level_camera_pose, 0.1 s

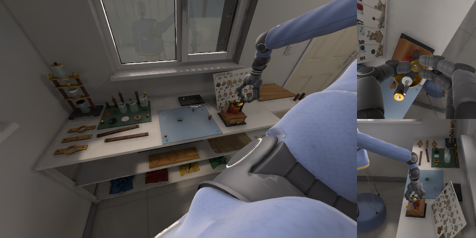R 464 453 717, 0 100 -1, 55 -1 -84, 13, tips 0 -21 158, 15 13 160, -15 16 161. Base. Camera 627, 0 66 75, 100 0 0
R616613429500600499555499416013t500500500i500500500m500500500 B500500500

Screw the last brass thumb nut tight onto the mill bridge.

R616613429500600499536499407000t500514493i500489493m500485492
